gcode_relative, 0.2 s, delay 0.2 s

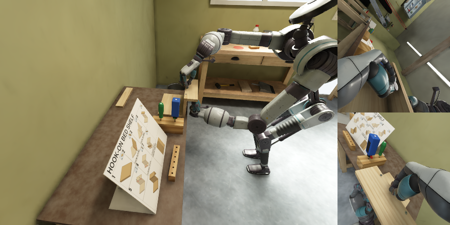R 806 200 177, 1 1 -100, 86 51 1, 0, tips 19 56 151, 31 60 153, 10 63 153. L 744 250 131, 19 2 98, 1 -100 2, 0, tips 24 -46 133, 27 -68 136, 9 -56 79. Base. Camera 793 1188 727, 10 -77 -62, -99 -14 1

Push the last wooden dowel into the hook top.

T2 G91 G1 X-0.2 Y0.8 Z-6.7
